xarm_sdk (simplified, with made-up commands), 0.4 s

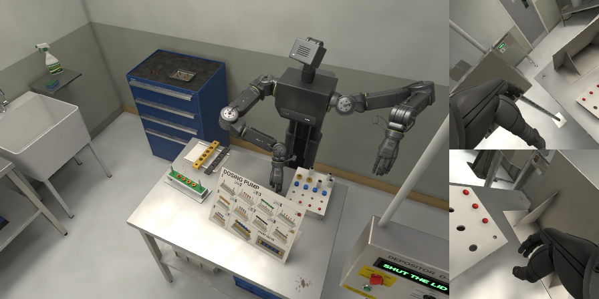R 462 49 1001, -1 -1 -100, 93 35 -2, 25, tips 12 20 104, 20 57 105, 6 58 105, -9 34 55, -18 33 50. L 392 414 1302, 0 0 -100, -100 0 0, 81, tips 13 10 103, 18 -89 104, 3 -90 105, -11 -90 102, -24 -88 86. Base. Camera 1322 306 2197, -58 -38 -72, -50 87 -5
right.set_servo_cartesian([461.5, 49.4, 1000.5, -179.1, 0.1, 110.8])
right.set_gripper_position(258)
right.move_thumb(12.4, 20.5, 104.4)
right.move_index(20.3, 57.3, 105.1)
right.move_middle(5.7, 57.8, 105.1)
right.move_ring(-8.6, 33.8, 55.5)
right.move_little(-18.2, 32.9, 49.9)
left.set_servo_cartesian([391.6, 413.8, 1302.4, 179.9, 0.0, -90.0])
left.set_gripper_position(850)
left.move_thumb(12.6, 10.4, 103.3)
left.move_index(17.7, -89.1, 104.2)
left.move_middle(3.3, -89.6, 105.2)
left.move_ring(-10.6, -90.1, 102.1)
left.move_little(-23.7, -87.9, 85.7)
base.move(0.0, 0.0, 0.0)

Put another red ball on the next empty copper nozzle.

right.set_servo_cartesian([468.2, 153.3, 998.1, -179.4, 0.0, 111.8])
right.set_gripper_position(260)
right.move_thumb(12.7, 20.3, 104.1)
right.move_index(20.3, 57.4, 105.1)
right.move_ring(-8.7, 33.7, 55.4)
right.move_little(-18.0, 32.9, 49.9)
left.set_servo_cartesian([391.5, 413.7, 1302.4, 179.9, 0.0, -90.0])
base.move(0.0, -0.1, 0.0)
